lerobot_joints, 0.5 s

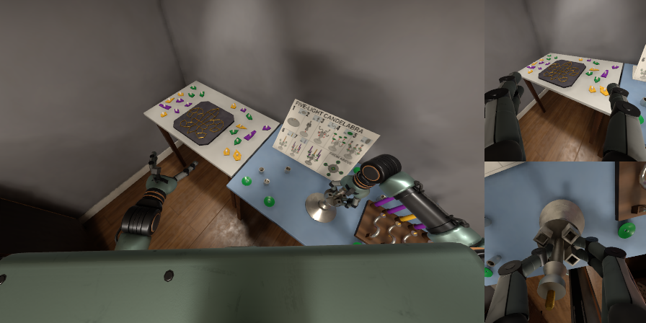R joints -18 56 118 52 -89 164, 344 -405 930, 0 -1 -100, -78 -63 0, 28, tips 0 -24 144, 12 18 146, -12 24 146. L joints -36 13 136 0 -24 91, 451 242 1062, 97 -8 -25, -12 -98 -17, 126, tips 0 75 145, 12 -74 147, -12 -74 147. Torso joints 819. Base. Camera 120 -3 1567, 54 -1 -84, -2 -100 0
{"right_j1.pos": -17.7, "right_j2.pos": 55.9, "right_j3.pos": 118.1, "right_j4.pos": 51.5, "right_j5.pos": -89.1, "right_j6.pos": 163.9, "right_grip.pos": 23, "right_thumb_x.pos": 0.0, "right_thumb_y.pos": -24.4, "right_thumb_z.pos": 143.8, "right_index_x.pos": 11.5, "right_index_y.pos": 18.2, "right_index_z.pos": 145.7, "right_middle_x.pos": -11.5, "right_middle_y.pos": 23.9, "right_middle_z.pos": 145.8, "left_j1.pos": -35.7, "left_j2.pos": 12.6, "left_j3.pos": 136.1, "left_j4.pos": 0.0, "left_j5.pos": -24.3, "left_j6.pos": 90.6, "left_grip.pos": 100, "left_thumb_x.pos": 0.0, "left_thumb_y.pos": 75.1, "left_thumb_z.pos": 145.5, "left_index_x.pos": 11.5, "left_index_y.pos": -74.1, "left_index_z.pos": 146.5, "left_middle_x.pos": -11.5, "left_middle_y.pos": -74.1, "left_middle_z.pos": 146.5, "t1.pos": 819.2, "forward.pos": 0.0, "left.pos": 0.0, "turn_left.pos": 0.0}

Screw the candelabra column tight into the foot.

{"right_j1.pos": -16.9, "right_j2.pos": 55.7, "right_j3.pos": 118.2, "right_j4.pos": 51.7, "right_j5.pos": -89.8, "right_j6.pos": 163.3, "right_grip.pos": 39, "right_thumb_x.pos": 0.0, "right_thumb_y.pos": -35.5, "right_thumb_z.pos": 144.7, "right_index_x.pos": 11.5, "right_index_y.pos": 32.7, "right_index_z.pos": 146.3, "right_middle_x.pos": -11.5, "right_middle_y.pos": 33.4, "right_middle_z.pos": 146.2, "left_j1.pos": -35.7, "left_j2.pos": 12.6, "left_j3.pos": 136.0, "left_j4.pos": 0.0, "left_j5.pos": -24.3, "left_j6.pos": 90.7, "left_grip.pos": 100, "left_thumb_x.pos": 0.0, "left_thumb_y.pos": 75.2, "left_thumb_z.pos": 145.4, "left_index_x.pos": 11.5, "left_index_y.pos": -74.1, "left_index_z.pos": 146.5, "left_middle_x.pos": -11.5, "left_middle_y.pos": -74.1, "left_middle_z.pos": 146.5, "t1.pos": 819.3, "forward.pos": 0.0, "left.pos": -0.1, "turn_left.pos": 0.0}
